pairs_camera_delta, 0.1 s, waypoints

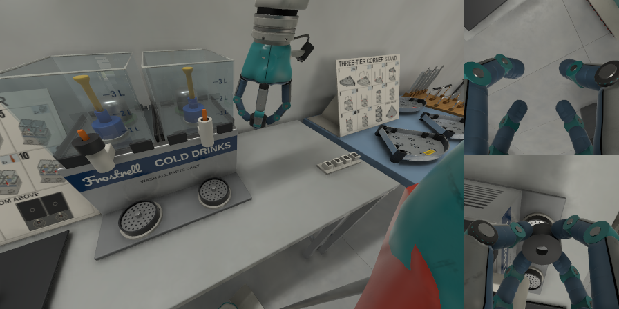R 54 -76 315, -3 72 70, -20 68 -71, 28, tips 0 -20 122, 21 0 122, 0 22 122, -21 0 122. L -458 252 -44, -1 76 65, 79 -39 47, 45, tips 0 30 123, 29 0 123, 0 -29 123, -29 0 123. Base. Head -38 40. Camera 1108, 0 -77 -64

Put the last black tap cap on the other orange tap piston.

R: position x=-34 y=-15 z=-34 rotation rx=-0.2 ry=+1.7 rz=+1.5 grip=-15 thumb thumb_x=+0 thumb_y=+8 thumb_z=-3 index index_x=-12 index_y=+0 index_z=-5 middle middle_x=+0 middle_y=-12 middle_z=-5 ring ring_x=+12 ring_y=+0 ring_z=-5 | L: position x=+0 y=-1 z=+0 rotation rx=-0.3 ry=+0.3 rz=-0.4 grip=+1 index index_x=+1 index_y=+0 index_z=+0 middle middle_x=+0 middle_y=-1 middle_z=+0 ring ring_x=-1 ring_y=+0 ring_z=+0 | base forward=+0 left=+0 turn_left=+0.0 | head pan=-0.1 tilt=+0.4
